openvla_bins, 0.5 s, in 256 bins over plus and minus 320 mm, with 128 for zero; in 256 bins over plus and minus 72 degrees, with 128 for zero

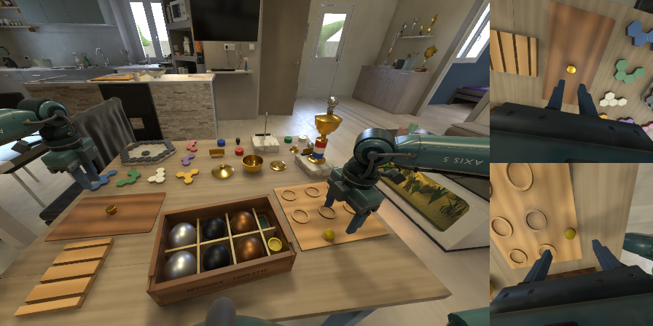R 253 140 449, 0 82 57, 23 55 -80, 77. L -464 55 506, -1 82 57, -10 -57 82, 26. Base. Camera 487, 0 -82 -57

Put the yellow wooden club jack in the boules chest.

129 138 137 128 128 128 107 128 128 128 128 128 128 60 128 128 128
